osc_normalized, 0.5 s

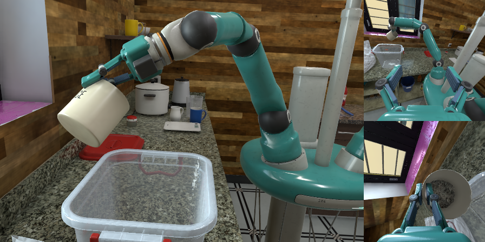R 487 -697 1238, 15 -87 -48, -43 38 -82, 8. L 347 115 1313, -33 -94 -10, -94 31 12, 96. Camera 1020 -512 1324, -96 -1 -27, -3 100 5

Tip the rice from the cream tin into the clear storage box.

[0.452, 0.206, -0.020, -0.222, -0.392, -0.076, 1.00, 0.000, 0.000, 0.000, 0.000, 0.000, 0.000, -1.00]
